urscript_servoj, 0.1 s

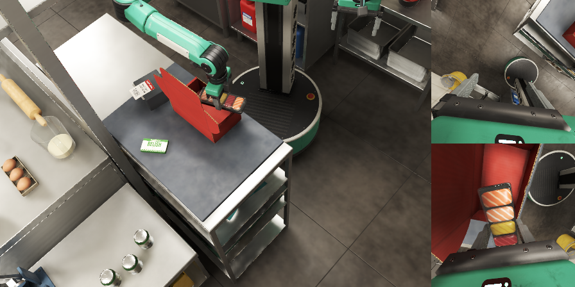R joints 95 16 -100 91 -86 81 -13, 583 5 1043, 0 0 -100, -100 5 0, 58. L joints 158 79 -129 129 116 -105 49, 368 386 1255, 0 0 -100, 0 -100 0, 110. Torso joints 724. Base. Camera 1336 427 2161, -44 -29 -85, -35 93 -14
servoj([1.6516, 0.2801, -1.7539, 1.5833, -1.4968, 1.4119, -0.2273]) # right
rq_move(121) # right
servoj([2.7556, 1.3813, -2.2575, 2.2463, 2.0276, -1.8261, 0.8515]) # left
rq_move(0) # left
set_torso([0.724])
set_base([0.000, 0.000, 0.0000])

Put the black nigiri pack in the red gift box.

servoj([1.6520, 0.3867, -1.7711, 1.6862, -1.5160, 1.3968, -0.0250]) # right
rq_move(132) # right
set_base([0.000, 0.000, 0.0004])
